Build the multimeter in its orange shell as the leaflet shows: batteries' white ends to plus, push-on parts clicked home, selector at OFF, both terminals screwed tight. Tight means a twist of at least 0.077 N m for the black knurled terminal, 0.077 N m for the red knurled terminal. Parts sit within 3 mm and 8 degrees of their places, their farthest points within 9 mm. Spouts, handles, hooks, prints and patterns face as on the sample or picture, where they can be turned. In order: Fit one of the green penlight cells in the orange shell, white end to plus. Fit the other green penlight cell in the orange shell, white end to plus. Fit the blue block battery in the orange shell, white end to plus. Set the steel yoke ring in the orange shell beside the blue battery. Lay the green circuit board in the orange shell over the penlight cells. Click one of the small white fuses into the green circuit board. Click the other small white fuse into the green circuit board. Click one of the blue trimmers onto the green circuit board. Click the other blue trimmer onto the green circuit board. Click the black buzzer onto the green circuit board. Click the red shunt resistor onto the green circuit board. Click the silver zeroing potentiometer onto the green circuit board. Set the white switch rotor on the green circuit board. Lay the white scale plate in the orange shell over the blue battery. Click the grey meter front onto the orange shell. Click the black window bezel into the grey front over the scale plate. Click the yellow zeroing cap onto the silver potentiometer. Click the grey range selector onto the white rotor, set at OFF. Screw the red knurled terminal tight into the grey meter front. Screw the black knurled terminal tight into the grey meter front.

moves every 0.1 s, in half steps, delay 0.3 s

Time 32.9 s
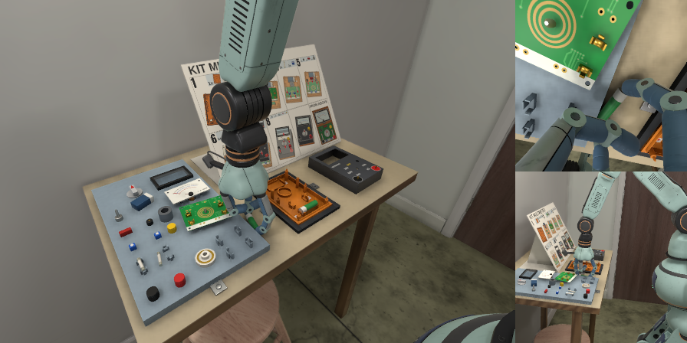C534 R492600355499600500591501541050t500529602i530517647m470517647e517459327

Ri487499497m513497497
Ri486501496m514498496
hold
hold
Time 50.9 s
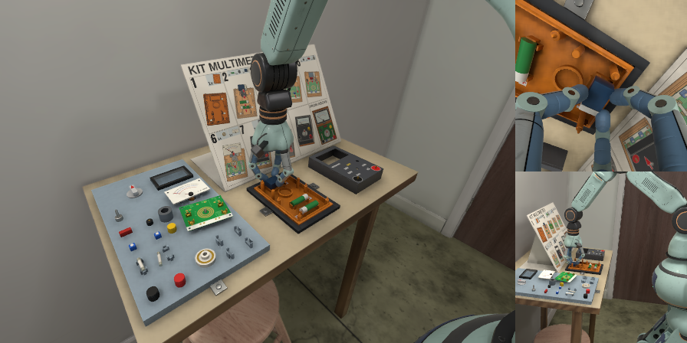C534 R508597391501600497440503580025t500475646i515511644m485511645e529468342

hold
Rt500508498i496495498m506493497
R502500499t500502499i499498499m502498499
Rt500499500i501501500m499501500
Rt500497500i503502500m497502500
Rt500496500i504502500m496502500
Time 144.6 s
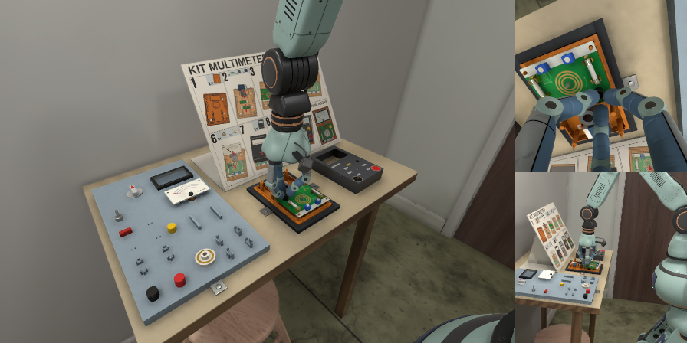C534 R513592370501600499403501523007t500489647i510506647m489506647e531454331

R500514500t500506497i493495496m507496496
R500520500t500517490i479487485m521488485
R499526498t500527481i467480469m533481470
R497530499t500532476i462477460m537478461
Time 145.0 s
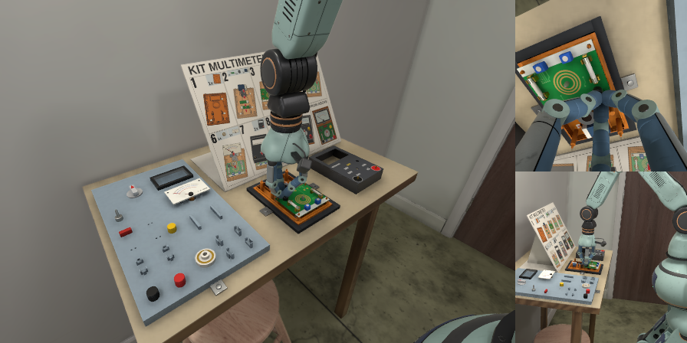C534 R513592371501600500403501523000t500493647i507504648m493504648e531454331

R496530499501500502500m537478461
hold
R496520499t500529478
R496508499
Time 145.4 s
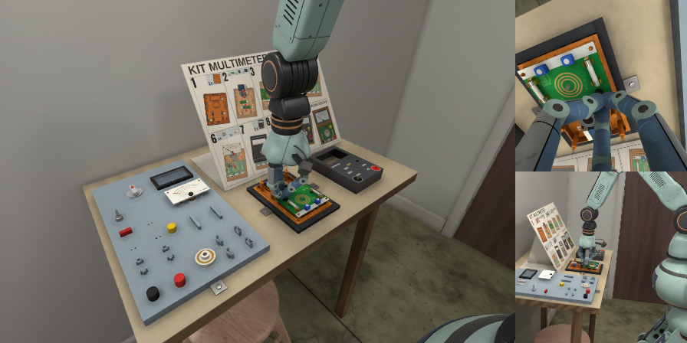C534 R513593371501600500403501523000t500496645i505505647m495504646e531455332

R496492499
R498478501
R500478500t500530477
hold
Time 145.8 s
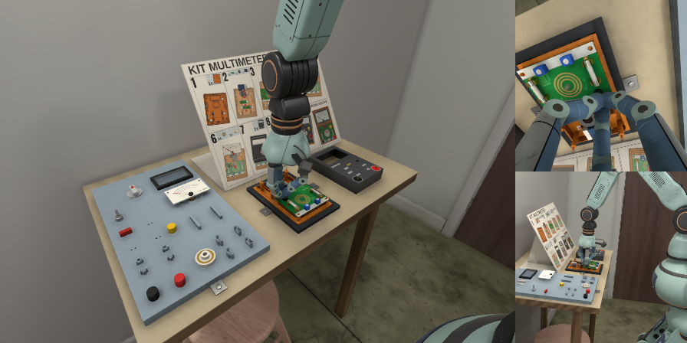C534 R513593371501600500403501523000t500496645i505504647m495504646e531455331

R500498500
hold
hold
R495496498500502500500t500524482i469481468m531481469
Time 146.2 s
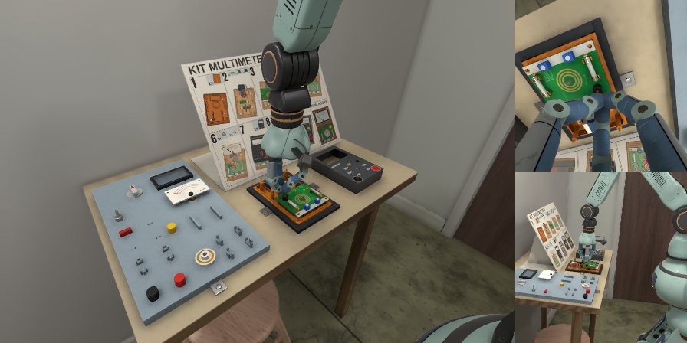C534 R512590371500600500403500523000t500496645i505504647m495504646e532453330

R486488497500506500500t500506493i487491487m513492487
R462486490500510500500t500488500i507504499m493504499
R436492482500516500500t500484501i513507501m488507501
R415498477500520500500
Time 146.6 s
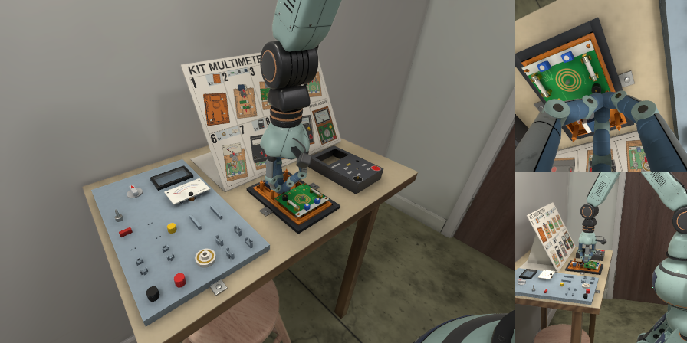C534 R512589370500600500403500524000t500496645i505504647m495504646e532452329

R406504474500522500500i508505502
R401506472498524501500
R403506471498524501500i501500500m499500500
R401504472501524502500t500501501i500499500
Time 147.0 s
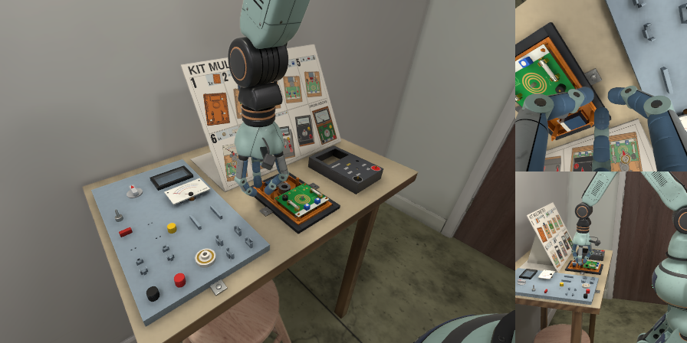C534 R497587367501600500407500536022t500481646i516510647m485510647e526452326

R401506472501524502500
R403506473501524502500
R399506472501526502500t500501500i499499500m501499500
R401506472498524501500
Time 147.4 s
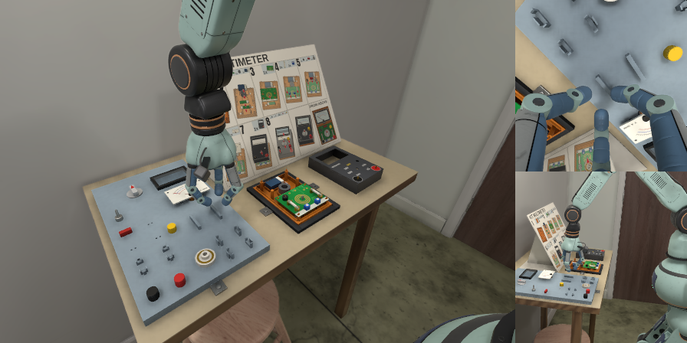C534 R475588360501600500415501553024t500480646i517511647m483510647e515457323

R403506473498524501500
R408506475501522502500
R415506475501520502500
R429508479501518502500
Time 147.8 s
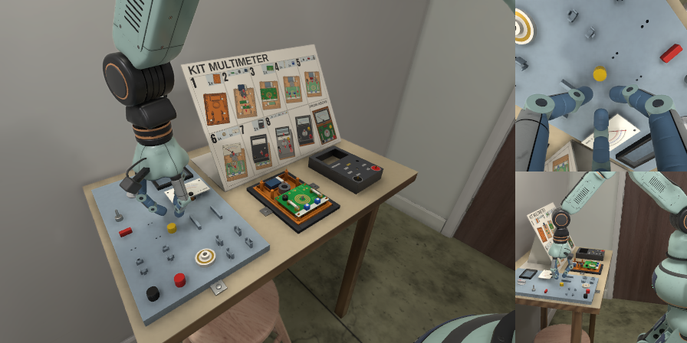C534 R454590354501600499426501567022t500481647i517510647m484510647e504464320

R443512484501514502500
R462514490501510502500
R481514494500506500500
R493510498
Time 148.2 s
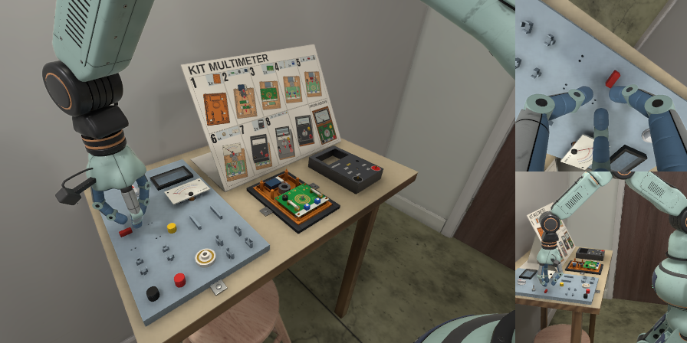C534 R438591350501600500436500577022t500481647i516510647m484509647e495472317

hold
hold
hold
R500502500
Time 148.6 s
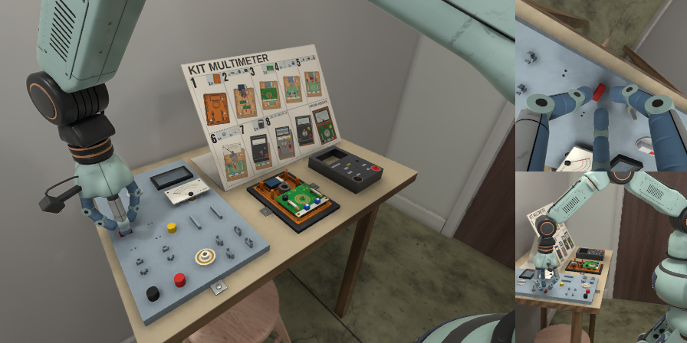C534 R433594349501600500440500580022t500481647i516510647m484509647e492476316

R500506500
R500510500
R500510500
R500510500
R500510500
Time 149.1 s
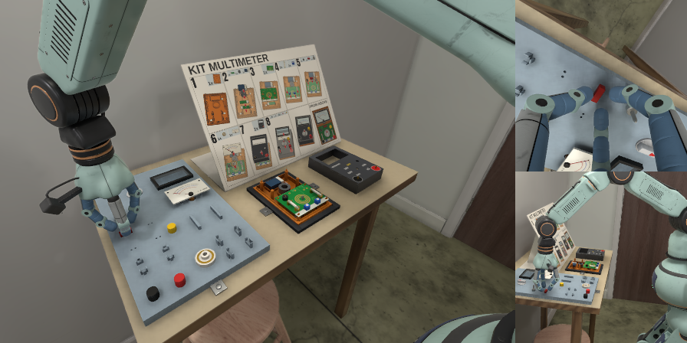C534 R433595349501600500440500580022t500481647i516510647m484509647e491476316

hold
R500502500
hold
hold
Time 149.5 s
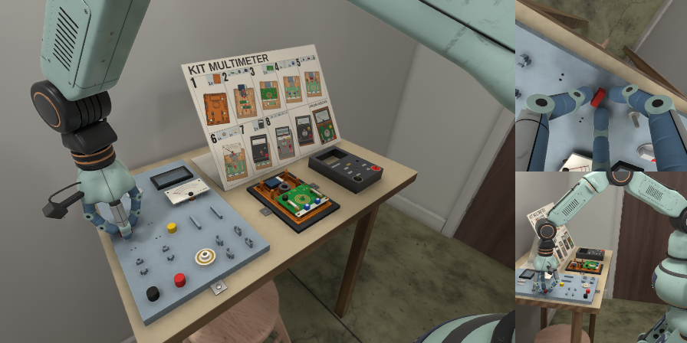C534 R433597348501600500440500580022t500481647i516510647m484509647e491478317

Rt500505500i495497500m505497500
hold
Rt500505500i495497500m505497500
Rt500506500i494497500m505497500
Rt500502499i496498498m503498498
Rt500505497i493495495m507496496
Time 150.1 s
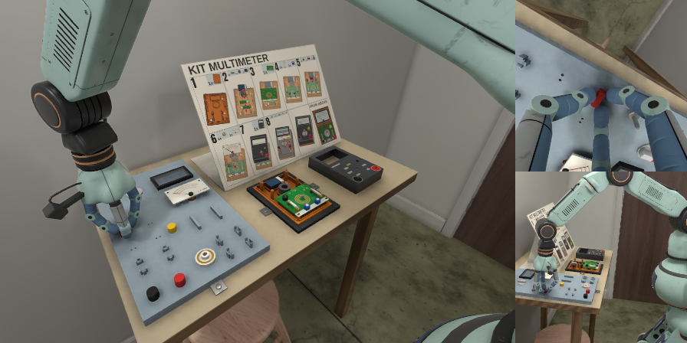C534 R433597348500600500440500580014t500485647i513508647m487508647e491478317

Rt500508495i489493493m511493493
Rt500510495i490493493
hold
Ri491493495
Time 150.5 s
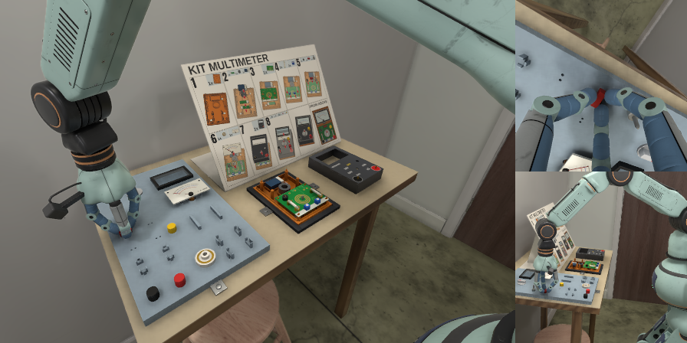C534 R433597348500600500440500580010t500486647i510507647m489507647e491478317

Rm509493495
Ri490493494m510494494
hold
R503498501
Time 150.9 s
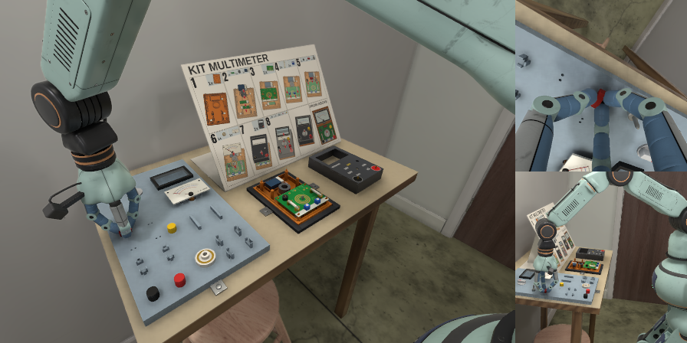C534 R433597348500600500440500580008t500486646i509506646m490506646e491478317

R503486501
R512478504
R539476514498500501500
R568478524
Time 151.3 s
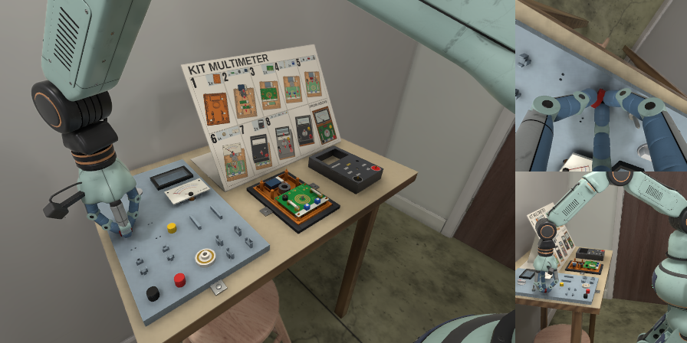C534 R433596349501600500440500580008t500486646i509506646m491506646e491478317

R587484530497502499500
R594490532
R597494533
R597494533499500496500
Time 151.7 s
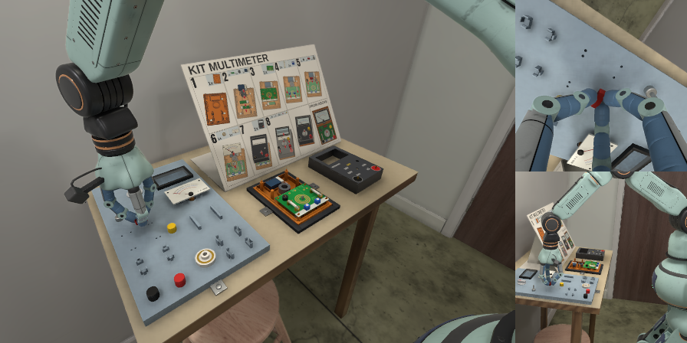C534 R443592352500600499440500580008t500486646i509506646m491506646e496471318

R599494535497500497500
R598494535
R596494536499500498500
R594496532499500496500
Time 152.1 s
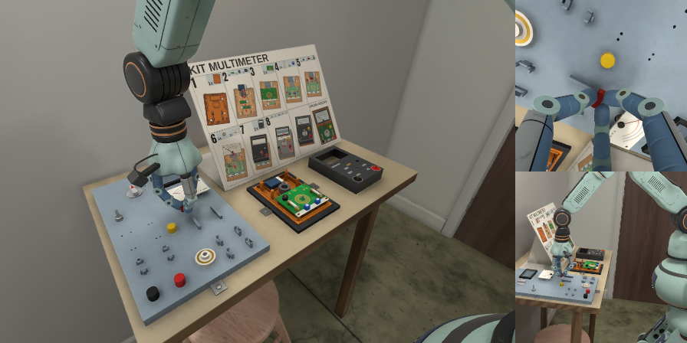C534 R461590358501600498440502580008t500486646i509506646m491506646e507463322

R597494533m509493495
R598494535497500497500
R597494533
R594496532
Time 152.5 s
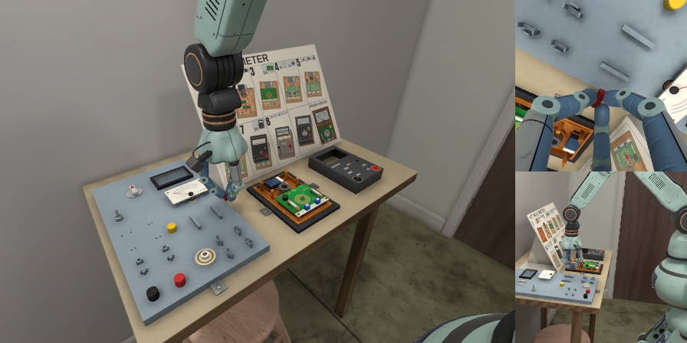C534 R485589367502600497440504580008t500486646i509506646m491506646e517458327

R585498531499502498500
R575504526
R558514520499500496500
R541520513
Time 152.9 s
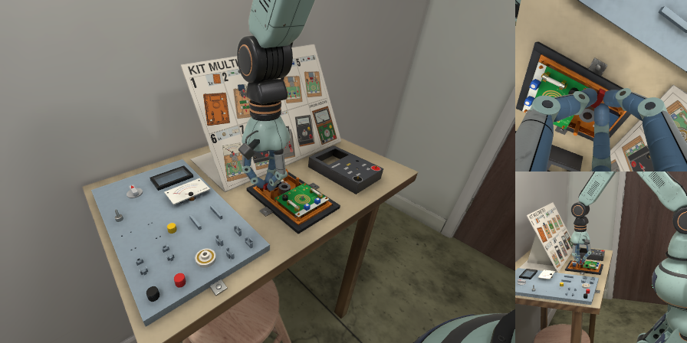C534 R506588374503600495441505580008t500486646i509506646m491506646e528455331

R520520508
R508516504
hold
hold
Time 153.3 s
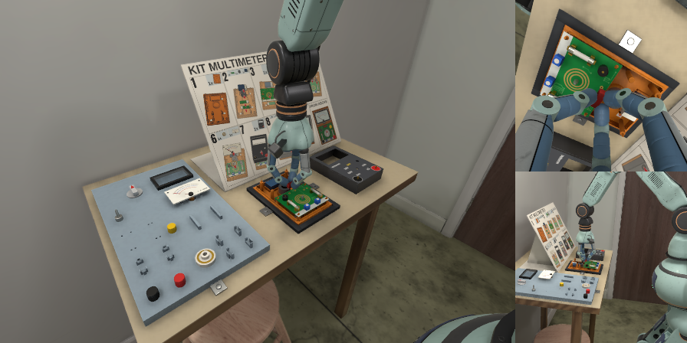C534 R517591377504600494441507580008t500486646i509506646m491506646e533457335

hold
R498502501
R498506501500502500500
R498508501
R498508501
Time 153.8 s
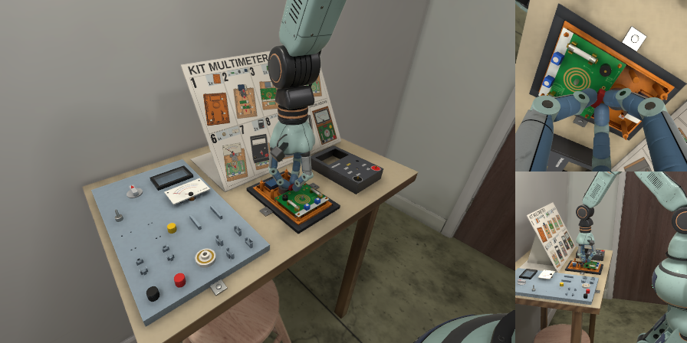C534 R518592378504600494441507580008t500486646i509506646m491506646e533458336

R500510500
R500510500
R500508500
R500500500
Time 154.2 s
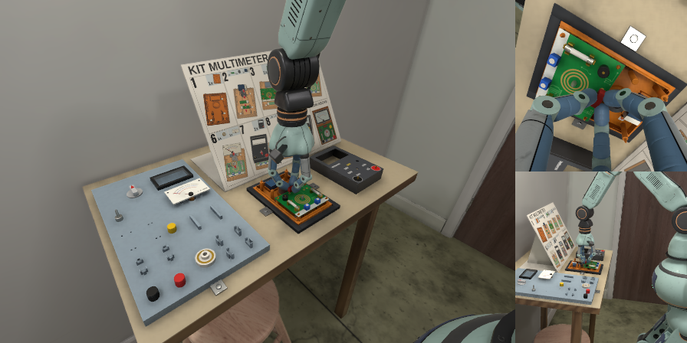C534 R518594378504600494442507581008t500486646i509506646m491506646e533459337

hold
hold
hold
hold
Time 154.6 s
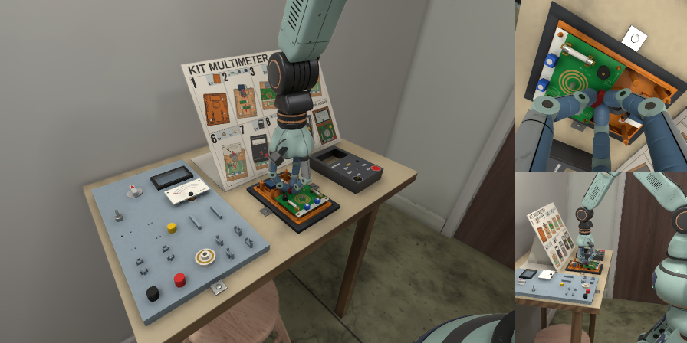C534 R518595378504600494442507581008t500486646i509506646m491506646e533460337

hold
Rt500508496i492494495m509495495
Rt500504498i496497498m504498498
Rt500499500i501500500m499500500
Rt500497500i502501500m498501500
Rt500496500i504502500m496502500
Rt500495500i506503500m494503500
hold
Rt500499500
hold
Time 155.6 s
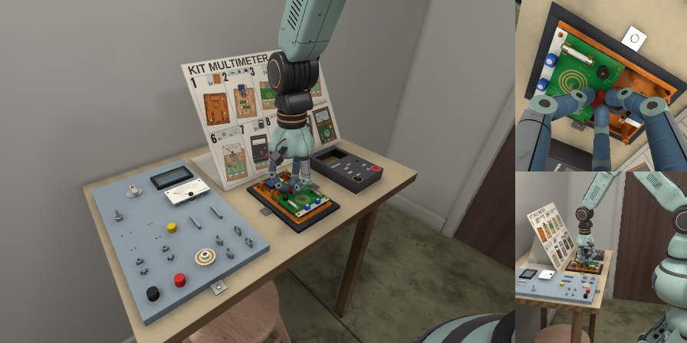C534 R518595378504600494442507581013t500483647i511507646m489507646e533459337

Ri501500500
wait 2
R500488500
R493476498502502499500
R465472491502506499500
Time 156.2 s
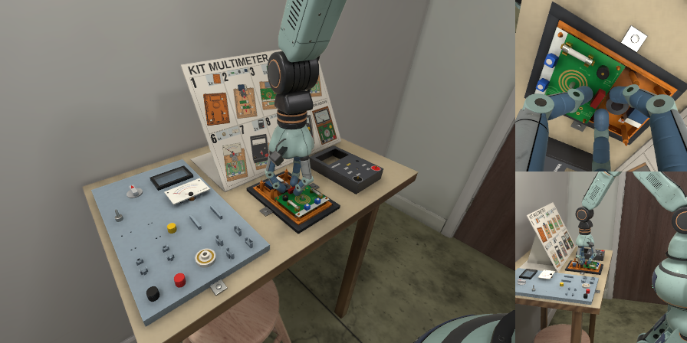C534 R518595378504600494442507581023t500480647i517510646m483510646e533459337

R433476486502510499500
R410484481502514499500
R401492478503516501500
R396496478501516502500
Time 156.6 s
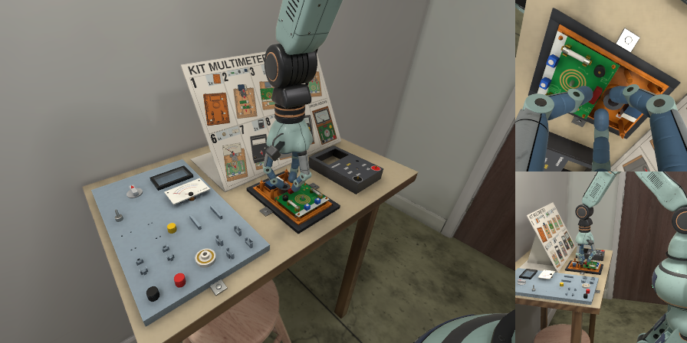C534 R515591377504600495443506582023t500480647i517510646m483510646e532457334

R396498476501516502500
R398498477503516501500
R396496478503516503500
R399496479501516504500
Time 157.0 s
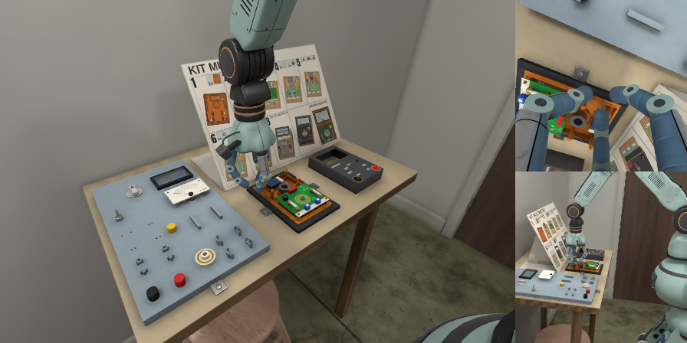C534 R494588373504600496453505588023t500480647i517510646m483510646e522458330

R399496479501516502500
R398498477503516501500
R398498477503516503500
R396496478501516504500
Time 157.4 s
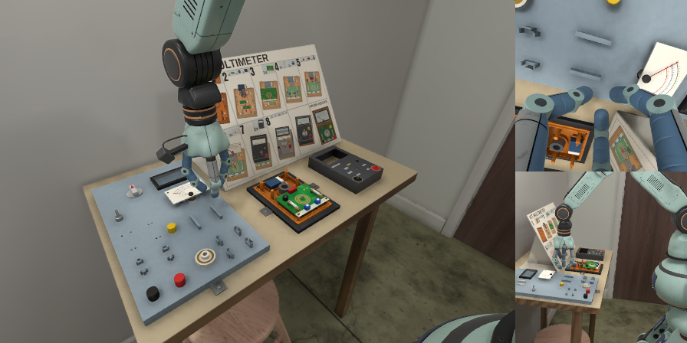C534 R471588368503600497464503593023t500480647i517510646m483510646e512462327

R396496478501516504500
R403498479501514502500
R415500482501512502500
R431506484501512502500
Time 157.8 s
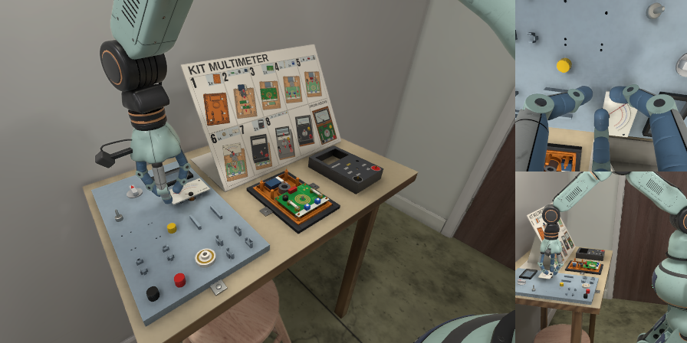C534 R449587363501600499476502597023t500480647i517510646m483510646e502469323

R447510489503508501500
R466512493503506501500
R484512497501504502500
hold
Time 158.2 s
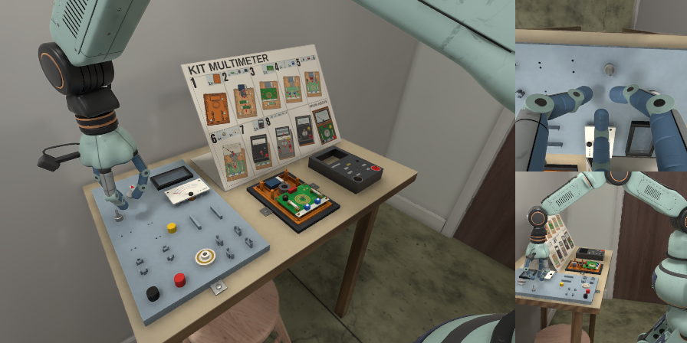C534 R430587359501600499486501599023t500480647i517510646m483510646e493479320

hold
R500500500
hold
R500502500t500504500i497498500m503498500
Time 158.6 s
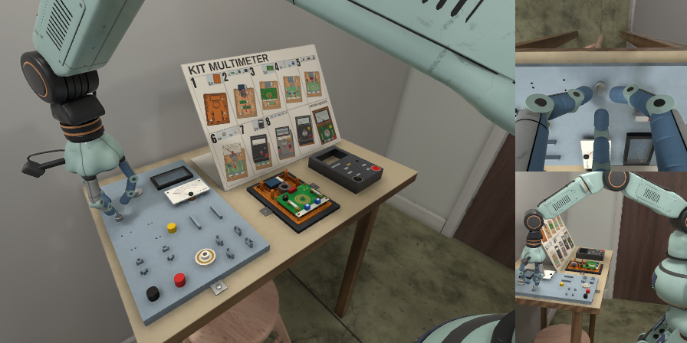C534 R425589358500600500489500599023t500480647i517510646m483510646e490483320

R500506500t500509496i491494495m510494495
R501512497t500503500i497498500m503498500
R501516497t500510496i489493494m512493494
R500516500t500498502i502502503m497501503
R498514501t500507497i492496496m508495496
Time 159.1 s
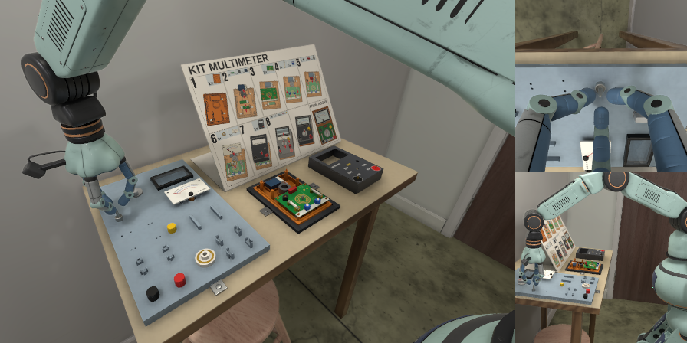C534 R425590358500600500489500599011t500486645i512507644m489507645e490483320

R500514500t500495502i506503503m494503503
R500510500
R500508500t500494503i507504504m493504504
Rt500497501i503502502m496502502
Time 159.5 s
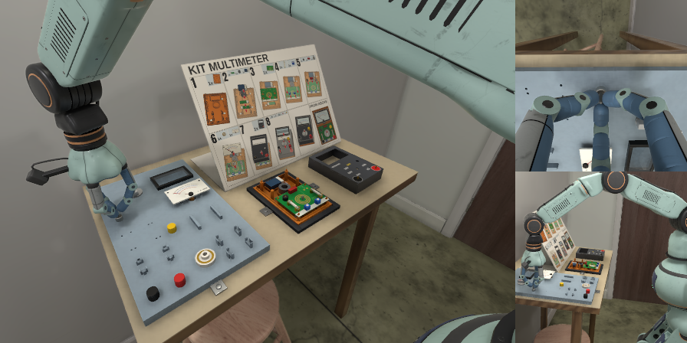C534 R425593358500600500489500599003t500490644i508505644m492504644e489485320

Rm499501501
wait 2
Rt500505500i495497500m505497500
hold
Rt500505500m506497499
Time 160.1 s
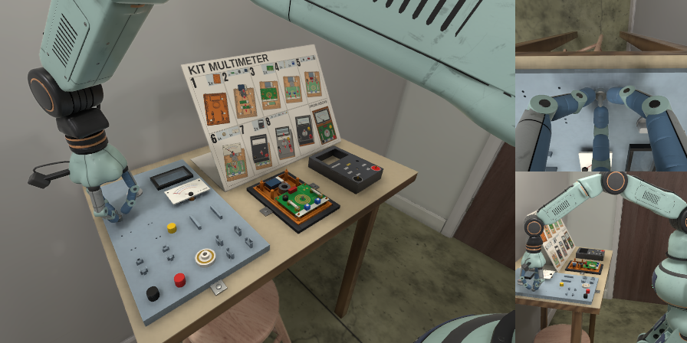C534 R425595358500600500489500599016t500484646i514508647m486508647e489486320

Rt500505500i495497499m506496499
Rt500505500i495497499m505497499
Rt500501500i497499500m501499500
Rt500504497i495497496m505497496
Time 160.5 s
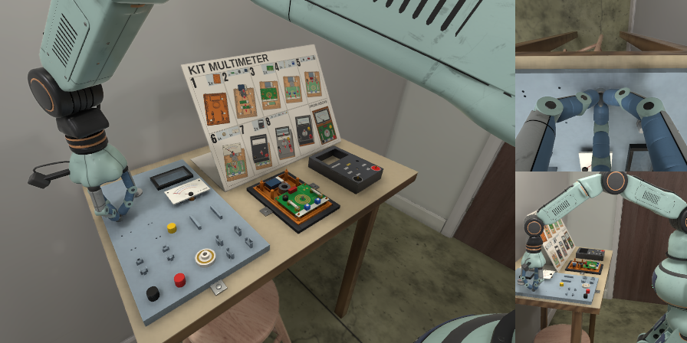C534 R425595358500600500489500599005t500489647i510505647m491505647e489486320

Rt500508495i490494493m511494493
Rt500511493i486492490m515492490
Rt500510495i487493492m514492491
hold
